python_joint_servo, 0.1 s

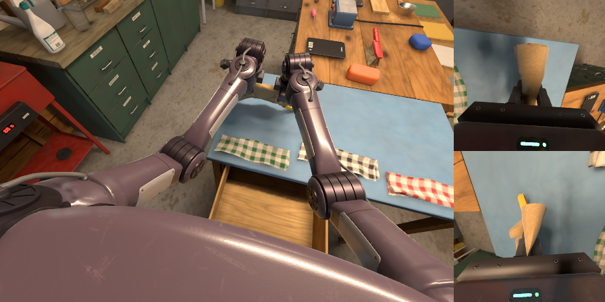R joints 46 -9 -20 57 5 -81 -73, 719 -44 999, 40 0 -92, -92 2 -40, 4. L joints 45 -8 -15 62 11 -84 -85, 718 88 1017, 40 0 -92, 92 -1 40, 26. Torso joints 821. Base. Camera 124 18 1516, 49 14 -86, 27 -96 0
right.servo_j([0.808, -0.165, -0.341, 0.988, 0.090, -1.407, -1.268])
right.gripper.move(0.004)
left.servo_j([0.781, -0.132, -0.270, 1.085, 0.197, -1.472, -1.480])
left.gripper.move(0.026)
torso.move(0.821)
base.move(0.000, 0.000, 0.000)

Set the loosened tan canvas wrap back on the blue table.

right.servo_j([0.801, -0.166, -0.324, 0.984, 0.079, -1.396, -1.276])
right.gripper.move(0.003)
left.servo_j([0.783, -0.130, -0.270, 1.068, 0.203, -1.459, -1.470])
left.gripper.move(0.019)
